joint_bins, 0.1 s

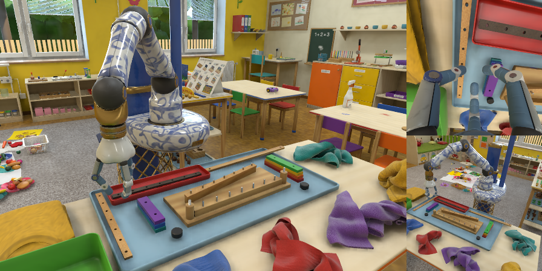R joints 54 44 9 82 -8 55 -101, 424 -400 86, -1 1 -100, 53 85 0, 36, tips 0 -26 146, 23 13 146, -22 13 146. Torso joints 464. Base. Camera 1041 -669 466, -70 63 -34, 67 74 1

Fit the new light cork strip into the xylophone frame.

130 136 132 121 123 128 110 65 128 128 128 128 128 128 128 128 128 128 128 128 128
